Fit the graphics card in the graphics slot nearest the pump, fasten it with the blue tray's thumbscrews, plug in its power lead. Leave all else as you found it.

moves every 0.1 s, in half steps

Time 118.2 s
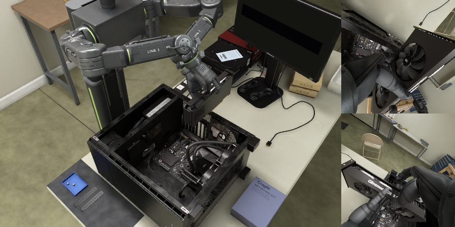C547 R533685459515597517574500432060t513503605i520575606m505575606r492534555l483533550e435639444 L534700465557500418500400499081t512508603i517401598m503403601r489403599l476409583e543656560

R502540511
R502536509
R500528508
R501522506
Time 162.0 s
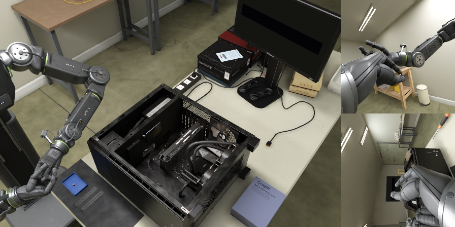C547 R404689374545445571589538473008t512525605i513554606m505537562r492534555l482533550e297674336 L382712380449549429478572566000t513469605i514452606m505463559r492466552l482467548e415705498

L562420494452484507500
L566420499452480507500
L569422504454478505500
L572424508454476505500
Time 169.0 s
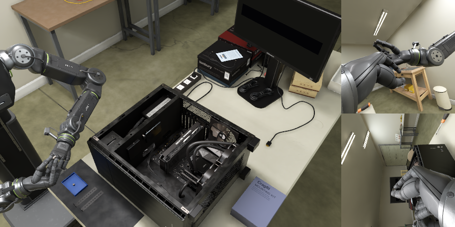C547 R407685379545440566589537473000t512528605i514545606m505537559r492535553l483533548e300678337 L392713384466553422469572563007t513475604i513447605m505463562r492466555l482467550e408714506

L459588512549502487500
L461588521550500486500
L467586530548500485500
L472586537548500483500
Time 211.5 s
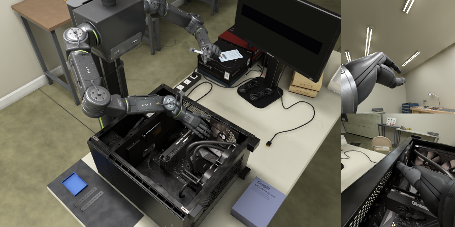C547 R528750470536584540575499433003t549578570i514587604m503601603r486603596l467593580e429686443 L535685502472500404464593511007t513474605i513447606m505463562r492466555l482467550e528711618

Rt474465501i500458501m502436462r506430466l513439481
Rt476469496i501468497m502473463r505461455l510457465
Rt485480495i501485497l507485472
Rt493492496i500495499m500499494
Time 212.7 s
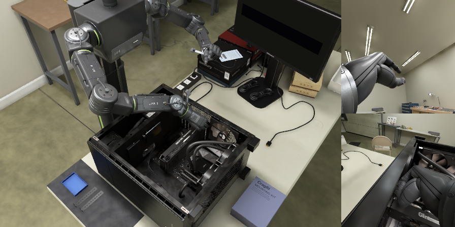C547 R533750471535585540575500433000t518537568i514543605m505537563r492534556l481532550e434685445 L535685502472500404464593511007t513474605i513447606m505463562r492466555l482467550e528711618

R474500525i500498500
R479502524i501496499
R485502522
R488502520i502489497
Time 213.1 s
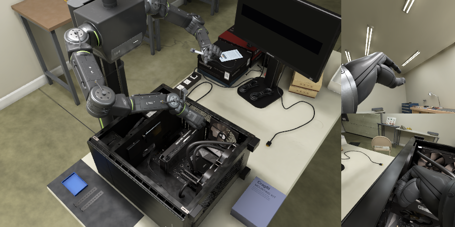C547 R530749473536585539574500433000t518537568i513552607m505537563r492534556l481532550e432686444 L535685502471500404464593511007t513474605i513447606m505463562r492466555l482467550e528711618

R483502523i502487497
R480502529i502486496
R477502532i503483496
R480502518i503483495
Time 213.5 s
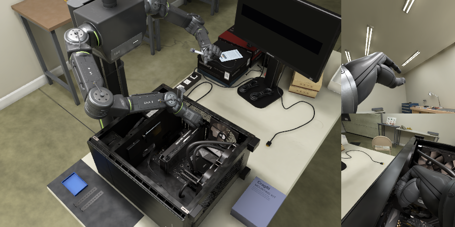C547 R528750475536585539574500433000t518537568i513548607m505537563r492534556l481532550e430687444 L535685502472500404464593511007t513474605i513447606m505463562r492466555l482467550e528711619

R480500486i502486496e485490491
R503500464i502487495e503484496
R537498450i501496498e527478506
R555498462i499504501e544482515
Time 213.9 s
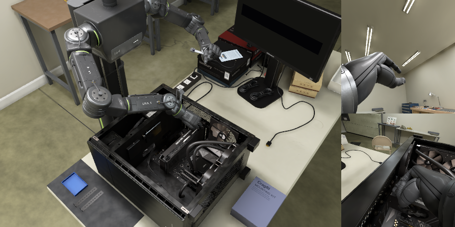C547 R528750472535585540575500434000t518537567i516533602m505537563r492534556l481532550e429685443 L535685503472500404464593511007t513474605i513447606m505463562r492466555l482467550e528711619

R547498491i499506503
R522498515i499505502
R495498525
R481498525
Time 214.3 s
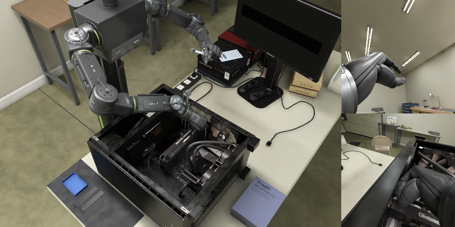C547 R533750471535585540575500433000t518537568i514541605m505537563r492534556l481532550e434685445 L535685502472500404464593511007t513474605i513447606m505463562r492466555l482467550e528711618

R474498525i500501500
R478500526i500498499
R485500524
R489500524i501495499
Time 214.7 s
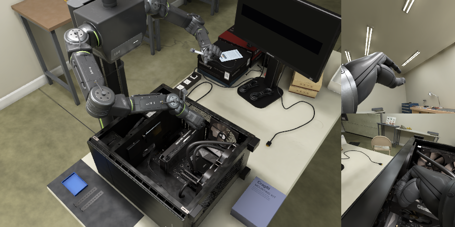C547 R530750472536585539574500433000t518537568i513547606m505537563r492534556l481532550e432686444 L535685502471500404464593511007t513474605i513447606m505463562r492466555l482467550e528711618

R487500526
R482500531i502490497
R479500533i502488496
R478500510i501493498
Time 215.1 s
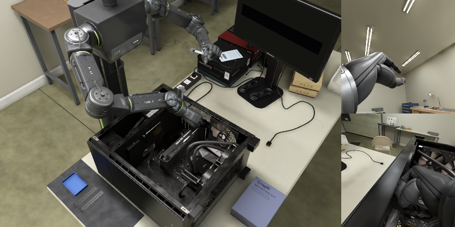C547 R528749476536585539574500433000t518537568i513549607m505537563r492534556l481532550e430687444 L535685502472500404464593511007t513474605i513447606m505463562r492466555l482467550e528711619

R479502484i502489497e484490491
R499502463i502486496e499484496
R537498450i502490497e525476505
R555498462i500499500
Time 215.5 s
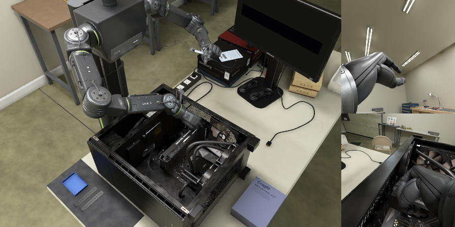C547 R528750472535585540575500434000t518537568i515538604m505537563r492534556l481532550e429685443 L535685503472500404464593511007t513474605i513447606m505463562r492466555l482467550e528711619

R547498491i500502501
R520498514
R493498525
R480498527
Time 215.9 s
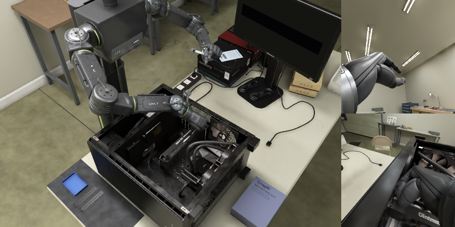C547 R533750471535585540575500433000t518537568i515542605m505537563r492534556l481532550e434685445 L535685502472500404464593511007t513474605i513447606m505463562r492466555l482467550e528711618

R476500526i500498499
R481500525i500496499
R485502522
R487500524i501492498
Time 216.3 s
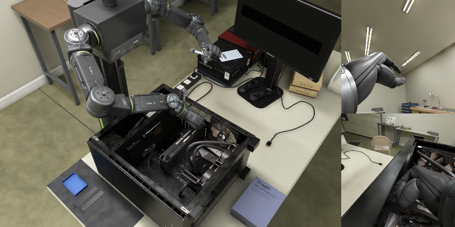C547 R530750472536585539574500433000t518537568i513548607m505537563r492534556l481532550e432686444 L535685502471500404464593511007t513474605i513447606m505463562r492466555l482467550e528711618

R485500525i501491498
R480502529i502489497
R477502534i502486496e494504499
R479502512i501491497
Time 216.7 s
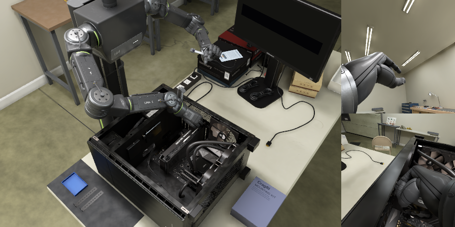C547 R528750475536585539574500433000t518537568i513548607m505537563r492534556l481532550e430687444 L535685502472500404464593511007t513474605i513447606m505463562r492466555l482467550e528711619

R481500484
R501500464i502486496
R537498450i502489496
R555500462i500499500
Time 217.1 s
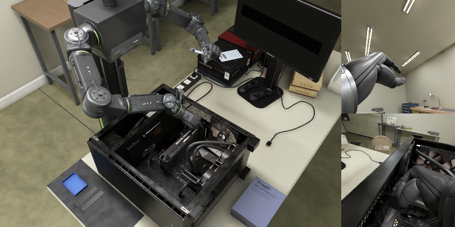C547 R528750472535585540575500434000t518537568i515536603m505537563r492534556l481532550e429685443 L535685503472500404464593511007t513474605i513447606m505463562r492466555l482467550e528711619

R547500491i499503501
R522498515i500502501e526498511
R495496525i500502501
R480496527
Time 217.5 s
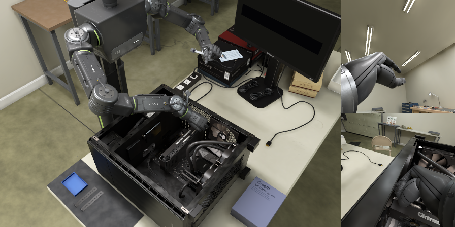C547 R533750471535585540575500433000t518537568i515541605m505537563r492534556l481532550e434685445 L535685502472500404464593511007t513474605i513447606m505463562r492466555l482467550e528711618

R476498528
R480500527i500496499
Ri500495499
R487502522i501492498
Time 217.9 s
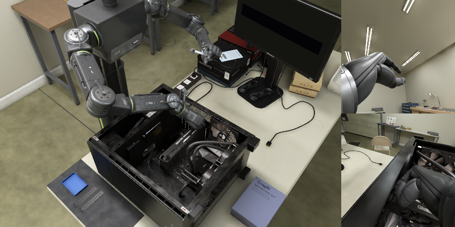C547 R530750472536585539574500433000t518537568i513549607m505537563r492534556l481532550e432686444 L535685502471500404464593511007t513474605i513447606m505463562r492466555l482467550e528711618

R485502525i501491498
R480502529
R477502534i502487497
R479500512i501492498
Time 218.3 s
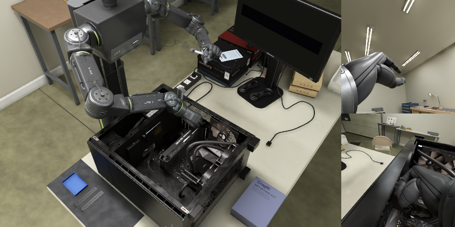C547 R528750475536585539574500433000t518537568i513548607m505537563r492534556l481532550e430687444 L535685502472500404464593511007t513474605i513447606m505463562r492466555l482467550e528711619

R480500486i502489497e484488491
R492500468i502488497
R508498461i502490496
R516498469i500499500
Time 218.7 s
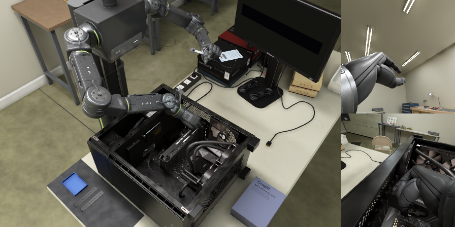C547 R526750472535585540575500434000t518537568i515536603m505537563r492534556l481532550e428685443 L535685503472500404464593511007t513474605i513447606m505463562r492466555l482467550e528711619

R514498482i499504501
Ri499504502
hold
hold
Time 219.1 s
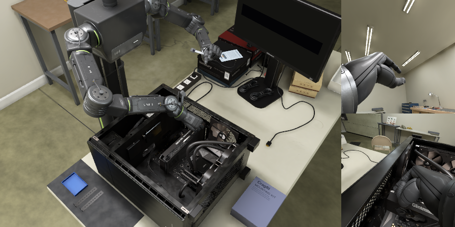C547 R528750470535585540575500434000t518537568i515540604m505537563r492534556l481532550e430684443 L535685502472500404464593511007t513474605i513447606m505463562r492466555l482467550e528711619

R518498493
R535498489i500501500
R539498500
R525498517i500501500
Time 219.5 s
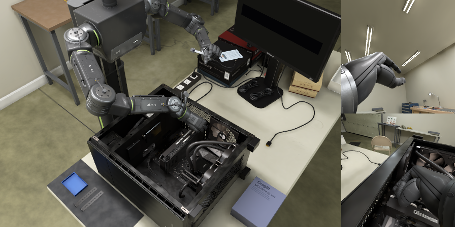C547 R532750469535585540575500434000t518537568i515540604m505537563r492534556l481532550e433684445 L535685502472500404464593511007t513474605i513447606m505463562r492466555l482467550e528711618

R503498527
R485498525
R477498524i499503501
R477498524i500496499
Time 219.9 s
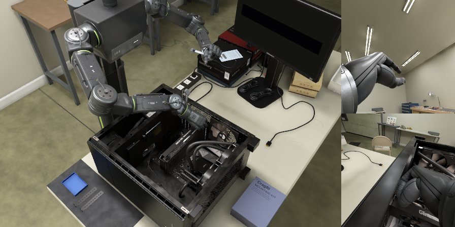C547 R532750472535585540574500433000t518537568i513548606m505537563r492534556l481532550e433685445 L535685502472500404464593511007t513474605i513447606m505463562r492466555l482467550e528711618

R484500521
R488502518500500500500i502487497e500500500
R484502521i503484496
R477502524i503482495
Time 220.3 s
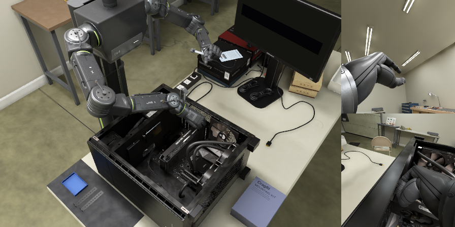C547 R530749473536585539574499433000t518537568i512554608m505537563r492534556l481532550e432686444 L535685502472500404464593511007t513474605i513447606m505463562r492466555l482467550e528711618

R474502529i503480495
R476500530i503480494
R479500504i503484495
R489500473i502490497
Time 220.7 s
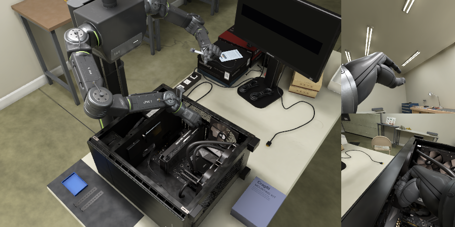C547 R526750475536585539574499433000t518537568i514545606m505537563r492534556l481532550e429686443 L535685502472500404464593511007t513474605i513447606m505463562r492466555l482467550e528711619

R521500455i502489496
R549500451i500499500e540480512
R552500476i499503501
R536500505i499503501
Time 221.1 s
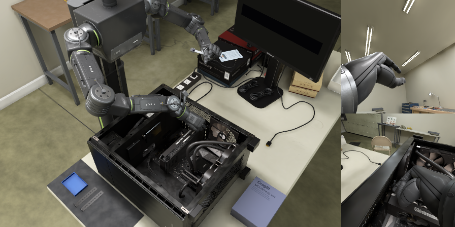C547 R532750469535585540575500433000t518537567i515537603m505537563r492534556l481532550e433684444 L535685502472500404464593511007t513474605i513447606m505463562r492466555l482467550e528711619

R508498522i499503501
R487498526
R476498526i500501500
R476498526i501497499
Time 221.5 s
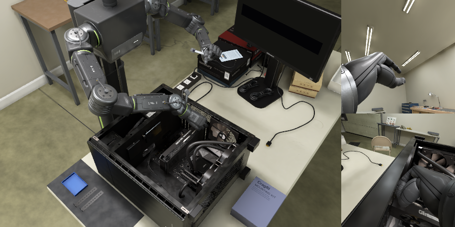C547 R532750472536585539574500433000t518537568i513547606m505537563r492534556l481532550e433685445 L535685502472500404464593511007t513474605i513447606m505463562r492466555l482467550e528711618

R483500523i501492498
R490500520i502487497
R485502522
R478502526i503483496
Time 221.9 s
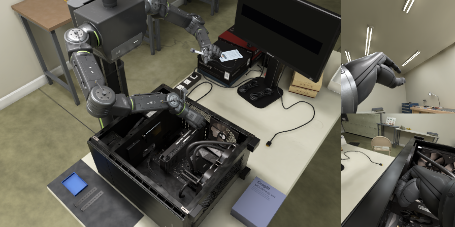C547 R530749473536585539574499433000t518537568i512553608m505537563r492534556l481532550e432686444 L535685502472500404464593511007t513474605i513447606m505463562r492466555l482467550e528711618

R473502531i503481495
R476500530
R480500500i502490497e487494493
R489500473i502489496e489484492
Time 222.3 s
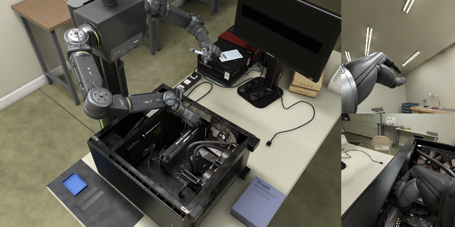C547 R526750475536585539574500433000t518537568i514544606m505537563r492534556l481532550e429687444 L535685502472500404464593511007t513474605i513447606m505463562r492466555l482467550e528711619

R521500457i502489496
R549500451i500501500
R554500476i499505502
R536498505i499504502
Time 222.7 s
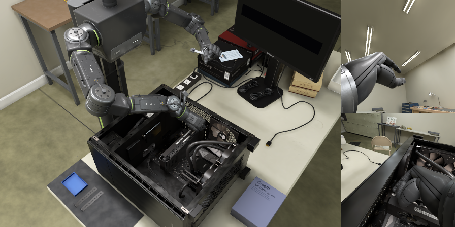C547 R532750469535585540575500433000t518537567i515537603m505537563r492534556l481532550e433684445 L535685502472500404464593511007t513474605i513447606m505463562r492466555l482467550e528711619

R505498524i499502501
R485496525i500501500
R477496524
R478498526i500498499
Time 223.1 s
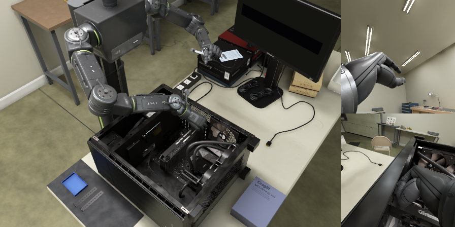C547 R532750471536585539574500433000t518537568i514545606m505537563r492534556l481532550e433685445 L535685502472500404464593511007t513474605i513447606m505463562r492466555l482467550e528711618

R485500525
R489500524
R489498526i501494498e502500500
R484500529i501493498e495498497
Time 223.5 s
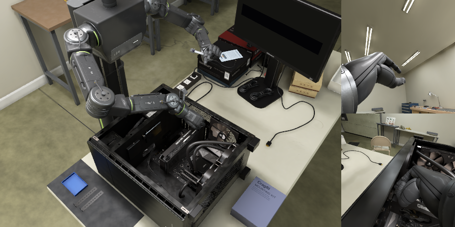C547 R530750473536585538574499432000t518537567i513548607m505537563r492534556l481532550e431686444 L535685502471500404464593511007t513474605i513447606m505463562r492466555l482467550e528711618

R479500533
R477500522i501494498
R476500499
R483502472i502490497
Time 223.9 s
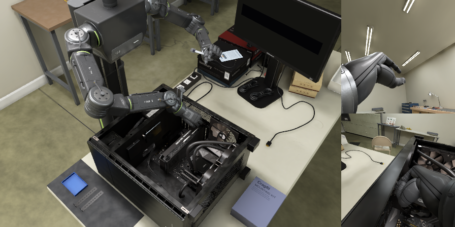C547 R527750475536585539574500433000t518537567i514545606m505537563r492534556l481532550e430686443 L535685502472500404464593511007t513474605i513447606m505463562r492466555l482467550e528711619

R517500456i502489496
R550500453i500499500
R554500476i499504501
R536500505e536494515
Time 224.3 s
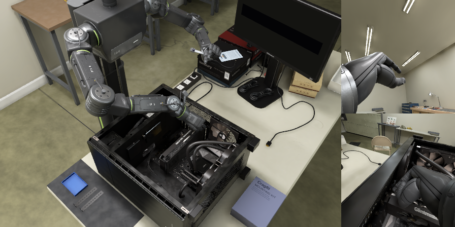C547 R532750469535585540575500434000t518537568i515537604m505537563r492534556l481532550e433685444 L535685503472500404464593511007t513474605i513447606m505463562r492466555l482467550e528711619

R506498522
R487496526i500501501
R478496526
R478498528i500499500
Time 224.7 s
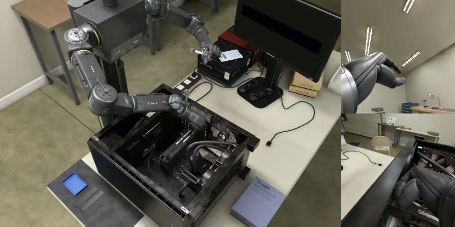C547 R532750471536585539574500433000t518537567i514546606m505537563r492534556l481532550e433685445 L535685502472500404464593511007t513474605i513447606m505463562r492466555l482467550e528711618

R485500525i500497499
R489502522i501493498
R487502524i502490498
R480502527i502489497
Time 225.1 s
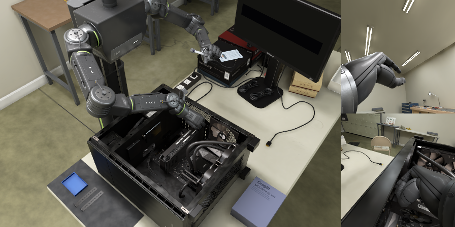C547 R530750473536585539574499432000t518537567i513550607m505537563r492534556l481532550e432685444 L535685502471500404464593511007t513474605i513447606m505463562r492466555l482467550e528711618

R477500532i502489497
R476502530i503484496
R481502502
R485502473i502486496
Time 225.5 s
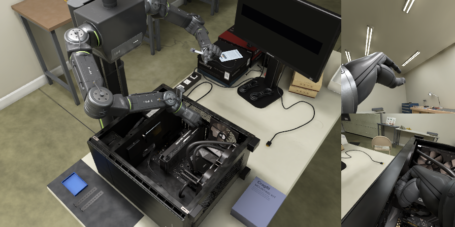C547 R527750475536585539574499433000t518537567i514547606m505537563r492534556l481532550e429686443 L535685502472500404464593511007t513474605i513447606m505463562r492466555l482467550e528711619

R499500463i502488496e499486496
R514498462i500496498e510482500
R515498475i500502501
Ri499504502
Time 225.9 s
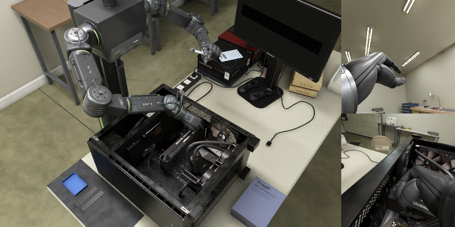C547 R528750470535585539574500433000t518537567i515536603m505537563r492534556l481532550e429684443 L535685503472500404464593511007t513474605i513447606m505463562r492466555l482467550e528711619

hold
Ri500502501
R498498502
Ri500501500
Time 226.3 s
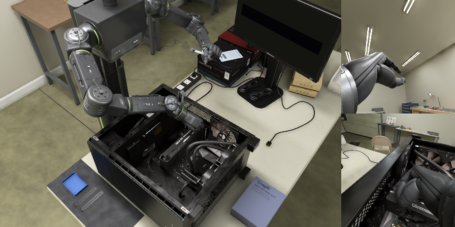C547 R528750469535585539574500433000t518537567i515540605m505537563r492534556l481532550e430684443 L535685502472500404464593511007t513474605i513447606m505463562r492466555l482467550e528711618

R509500498
R528500491
R538502495i500499500
R531500510i500498500
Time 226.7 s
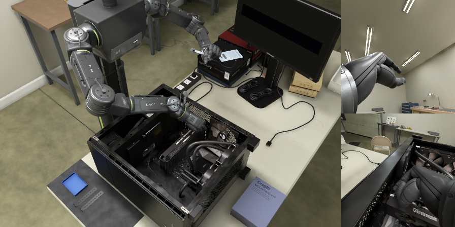C547 R532750469535585540575500433000t518537567i515540604m505537563r492534556l481532550e433684444 L535685502472500404464593511007t513474605i513447606m505463562r492466555l482467550e528711618

R512500523i500499500
R493498527i500501500
R481498525
R476498526
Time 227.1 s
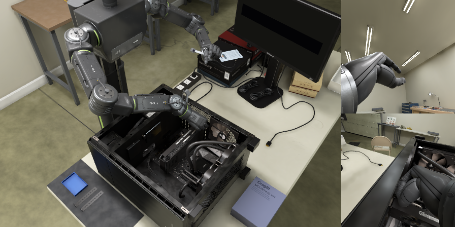C547 R533750471536585539574500433000t518537567i514544606m505537563r492534556l481532550e434685445 L535685502472500404464593511007t513474605i513447606m505463562r492466555l482467550e528711618

R480498527
R487498526i501494498
R489500526i501493498
R484500529i501491498e500502500
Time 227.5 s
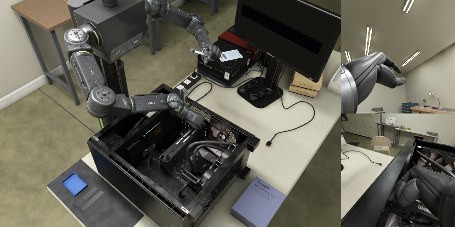C547 R530750472536585538574499432000t518537567i513550607m505537563r492534556l481532550e432686444 L535685502471500404464593511007t513474605i513447606m505463562r492466555l482467550e528711618

R477500532i502489497e493500496
R475500534i502488497
R476502518i503482496
R480502490i504476494
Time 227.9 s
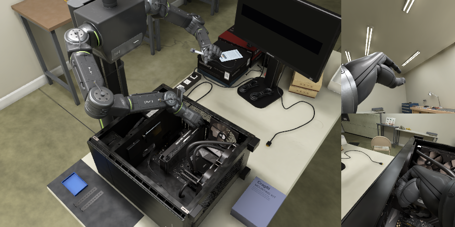C547 R527750475536585538574499432000t518537567i512554608m505537563r492534556l481532550e430686444 L535685502472500404464593511007t513474605i513447606m505463562r492466555l482467550e528711619

R501500465
R536500452i502488495
R555502462i499502501
R547500491i499505502e545488517
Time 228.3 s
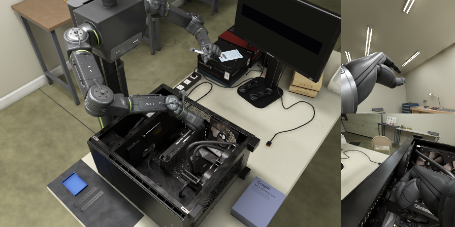C547 R531750470535585540575500433000t518536568i515535603m505537563r492534556l481532550e432685444 L535685503472500404464593511007t513474605i513447606m505463562r492466555l482467550e528711619

R522498515e524496511
R495498525i500502501
R481496525
R476498526
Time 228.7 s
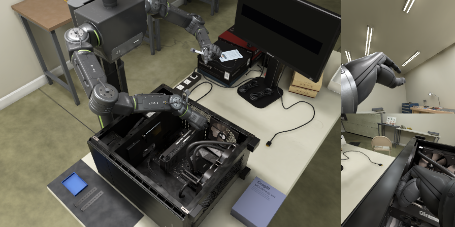C547 R533750471536585539574500433000t518537567i514546606m505537563r492534556l481532550e434684445 L535685502472500404464593511007t513474605i513447606m505463562r492466555l482467550e528711619

R481498525i500496499
R487500522i501490497
R487500522i502486496
R481502523i503482495
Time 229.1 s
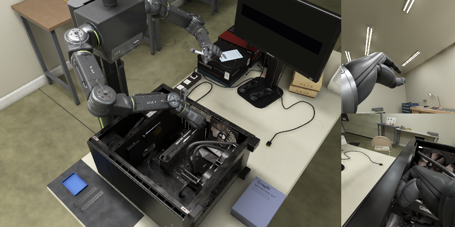C547 R531750473536585539574499433000t518537567i512555608m505537563r492534556l481532550e433685445 L535685502472500404464593511007t513474605i513447606m505463562r492466555l482467550e528711619

R473502525i503479494
R468502528i504475494
R470500518i505472493
R475500491i505469492
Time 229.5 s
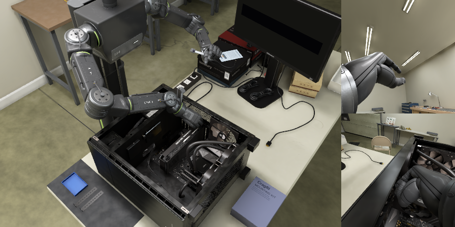C547 R527750475536585538574499432000t518537567i514547606m505537563r492534556l481532550e430687444 L535685502472500404464593511007t513474605i513447606m505463562r492466555l482467550e528711619

R503500466i503481493e501482496
R541502449i500495498
R557502460i499500500
R547500489i500502501
